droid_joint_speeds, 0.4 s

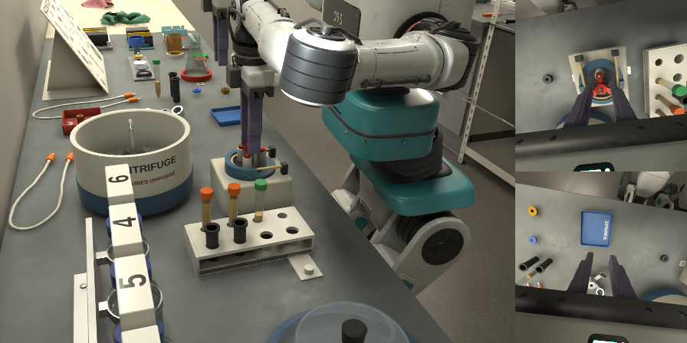R joints 106 71 -84 124 -74 104 -130, 344 -301 180, 0 0 -100, -10 100 0, 31. L joints 99 33 -88 122 100 -91 95, 342 91 124, 0 0 -100, -9 100 0, 35. Torso joints 304. Base. Camera 523 985 563, -19 -86 -48, -98 20 2

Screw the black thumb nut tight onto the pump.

[0.00, 0.00, 0.00, 0.00, 0.00, 0.00, 0.00, 0.76, 0.04, 0.00, 0.04, -0.01, 0.06, -0.03, 0.00, 0.73, 0.000, 0.000, 0.000, 0.000]
